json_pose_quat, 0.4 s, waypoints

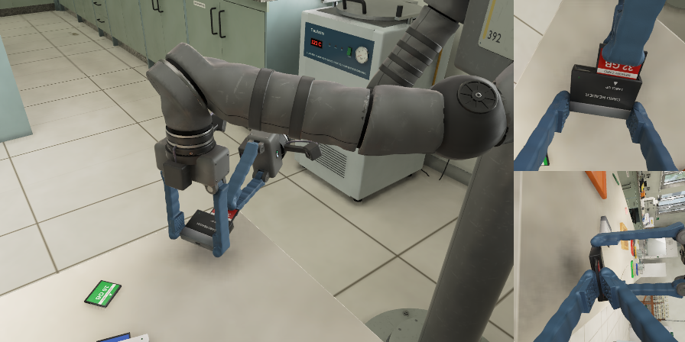R 652 85 63, 63 73 -27, 18 20 96, 2. L 709 137 52, 2 2 -100, -75 66 0, 68. Camera 726 647 492, -18 -82 -54, -98 22 -1
{"right": {"position": [0.652, 0.085, 0.063], "rotation": [0.211, 0.279, 0.746, 0.566], "gripper": 0.002}, "left": {"position": [0.709, 0.137, 0.052], "rotation": [0.011, -0.414, 0.910, 0.003], "gripper": 0.068}}

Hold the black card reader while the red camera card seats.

{"right": {"position": [0.655, 0.088, 0.061], "rotation": [0.210, 0.279, 0.747, 0.566], "gripper": 0.000}, "left": {"position": [0.709, 0.138, 0.052], "gripper": 0.058}}
